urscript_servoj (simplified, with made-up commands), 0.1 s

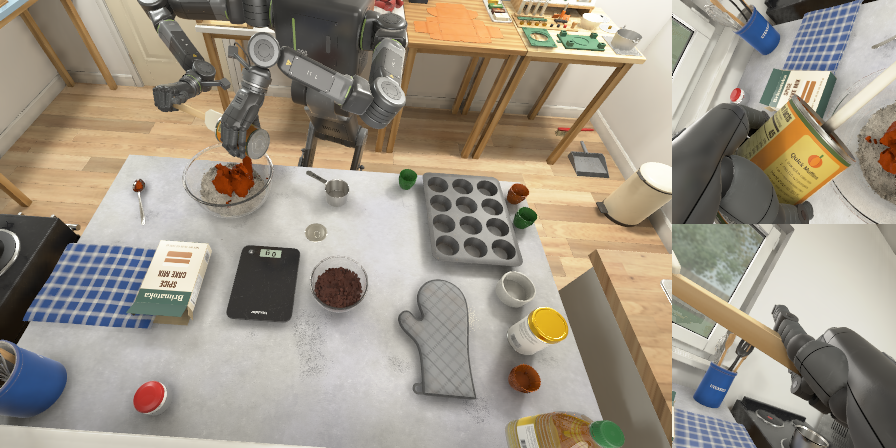R joints 94 73 -120 131 -35 -63 124, 497 -270 241, 85 11 -51, 52 -8 85, 0, tips 65 98 76, 23 44 58, 5 45 53, -13 42 47, -28 38 45. L joints 87 15 -64 89 57 -94 41, 526 0 282, 0 10 -100, -93 37 4, 57, tips 17 -10 124, 20 -84 124, 4 -81 126, -13 -82 121, -28 -87 110. Torso joints 384. Base. Camera 1067 416 865, -55 -17 -82, -35 94 4
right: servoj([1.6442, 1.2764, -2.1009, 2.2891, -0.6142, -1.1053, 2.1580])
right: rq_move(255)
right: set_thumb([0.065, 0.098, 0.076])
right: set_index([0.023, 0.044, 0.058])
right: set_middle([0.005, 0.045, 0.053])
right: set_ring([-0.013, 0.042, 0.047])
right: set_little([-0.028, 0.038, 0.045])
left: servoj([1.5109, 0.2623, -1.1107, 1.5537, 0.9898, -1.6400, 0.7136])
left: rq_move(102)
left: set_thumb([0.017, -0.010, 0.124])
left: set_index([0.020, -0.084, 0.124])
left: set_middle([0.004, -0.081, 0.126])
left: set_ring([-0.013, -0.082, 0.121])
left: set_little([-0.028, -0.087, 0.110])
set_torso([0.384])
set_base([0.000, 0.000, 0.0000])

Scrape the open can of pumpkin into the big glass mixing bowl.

right: servoj([1.5645, 1.3032, -2.1032, 2.2269, -0.8599, -1.1604, 2.2621])
right: set_thumb([0.064, 0.095, 0.079])
right: set_index([0.023, 0.045, 0.056])
right: set_middle([0.006, 0.047, 0.053])
right: set_ring([-0.012, 0.043, 0.047])
left: servoj([1.5311, 0.2227, -1.1057, 1.4525, 1.0510, -1.6934, 0.6787])
left: rq_move(141)
left: set_thumb([0.019, -0.050, 0.115])
left: set_index([0.020, -0.060, 0.121])
left: set_middle([0.004, -0.070, 0.123])
left: set_ring([-0.013, -0.078, 0.121])
left: set_little([-0.028, -0.085, 0.110])
set_base([0.000, 0.000, -0.0001])
